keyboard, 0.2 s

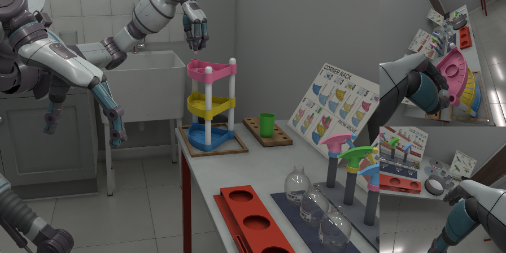R -196 266 694, 0 100 0, 94 0 -34, 119, tips 21 -14 152, 30 130 154, 6 130 155. L 17 269 1619, 1 100 0, -58 0 82, 15, tips 22 -39 153, 33 -74 154, 9 -74 154. Base. Camera 624, 0 35 94, 100 1 0

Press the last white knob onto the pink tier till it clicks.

L> a1 f8 x14
